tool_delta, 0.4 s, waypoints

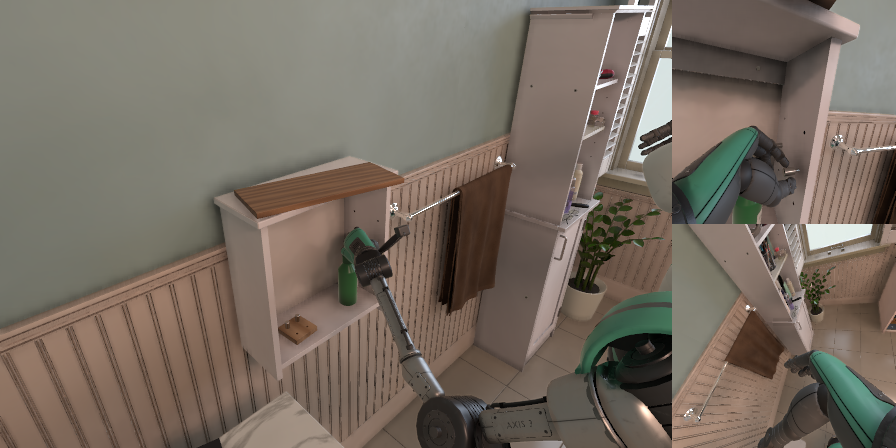R 718 274 940, -77 57 30, 58 41 70, 96, tips 15 -12 123, 21 106 124, 4 106 125, -13 107 122, -28 104 102. L 84 529 926, 37 58 73, 65 40 -65, 8, tips 14 -31 125, 15 -63 126, 7 -45 67, -10 -41 59, -22 -40 54. Camera 704, -1 45 89, 100 2 0

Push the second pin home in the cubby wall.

R500500500500500500500 L495500494500500500499i500500500m500502506r500500505l500500503
